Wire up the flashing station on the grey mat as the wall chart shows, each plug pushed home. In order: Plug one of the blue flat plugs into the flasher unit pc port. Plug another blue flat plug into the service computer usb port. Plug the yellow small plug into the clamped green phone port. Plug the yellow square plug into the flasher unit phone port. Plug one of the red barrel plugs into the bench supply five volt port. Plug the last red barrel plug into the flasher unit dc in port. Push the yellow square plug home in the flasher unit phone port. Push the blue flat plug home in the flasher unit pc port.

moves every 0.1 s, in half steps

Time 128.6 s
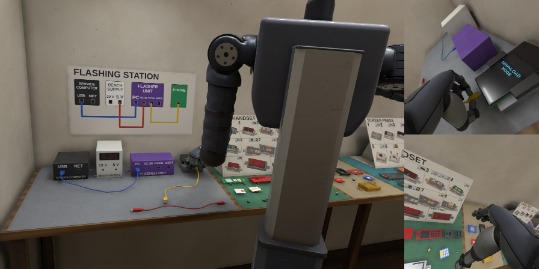C516 R626559550500600500519500598096t515488623i521606624m504606625r487607622l472604602e694520489 L505630551498600503597501523002t518466607i518442608m506455562r490457556l478458551e516582476

L498500500
hold
L498500502
L498500502
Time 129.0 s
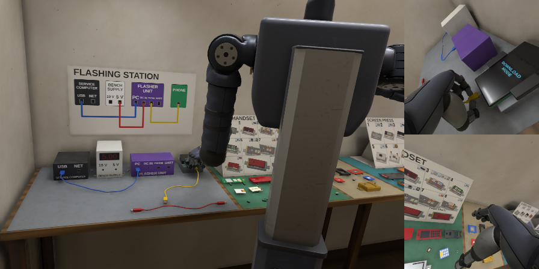C516 R626559550500600500519500598096t515488623i521606624m504606625r487607622l472604602e694520489 L504630552498600503597501523002t518466607i518442608m506455562r490457556l478458551e516582476

L500500504
L500498504e492498506
hold
L500500504
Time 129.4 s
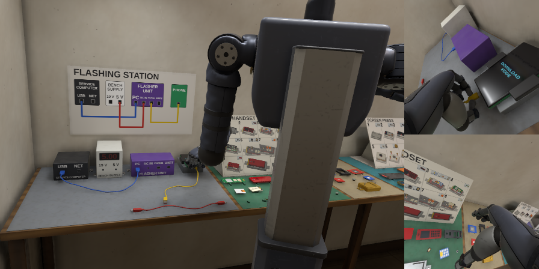C516 R626559550500600500519500598096t515488623i521606624m504606625r487607622l472604602e694520489 L504630552498600503597501523002t518466606i518442608m506455562r490457556l478458551e515582477

L500500504
L500500500
hold
hold
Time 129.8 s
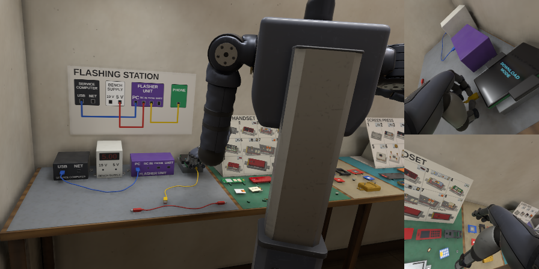C516 R626559550500600500519500598096t515488623i521606624m504606625r487607622l472604602e694520489 L504630552498600503597501523002t517466606i518442608m506455562r490457556l478458551e515582477

hold
hold
hold
hold
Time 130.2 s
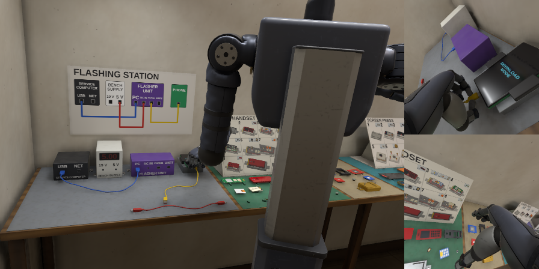C516 R626559550500600500519500598096t515488623i521606624m504606625r487607622l472604602e694520489 L504630552498600503597501523002t517466606i518442608m506455562r490457556l478458551e515582477

hold
hold
hold
L500498500500498500500
L500498500502496502500
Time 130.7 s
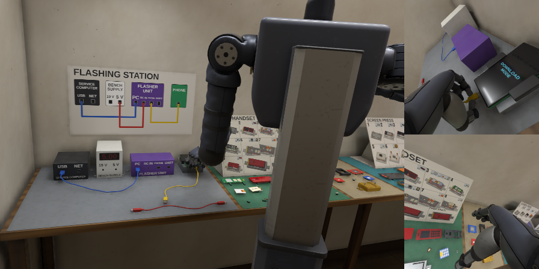C516 R626559550500600500519500598096t515488623i521606624m504606625r487607622l472604602e694520489 L504630552498600503597501524002t517466606i518442608m506455562r490457556l478458551e515582477

L500500500502496502500
L500500500502496502500
L500498500502494502500
L500500500502494502500
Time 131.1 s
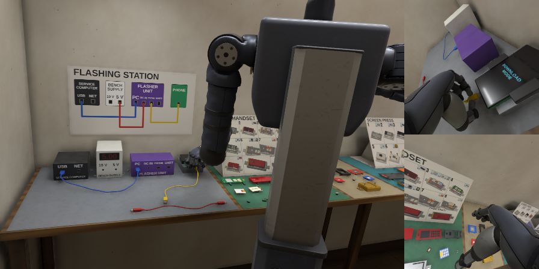C516 R626559550500600500519500598096t515488623i521606624m504606625r487607622l472604602e694520489 L504630552496600505596502528002t517466606i518442608m506455562r490457556l478458551e516581478

L500500500
L500498500502500500500
hold
hold
hold
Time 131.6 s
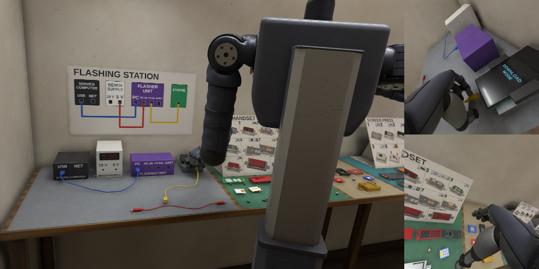C516 R626559550500600500519500598096t515488623i521606624m504606625r487607622l472604602e694520489 L504630552496600506596502528002t517466606i518442608m506455562r490457556l478458551e517582477

hold
hold
L500500502
hold
hold
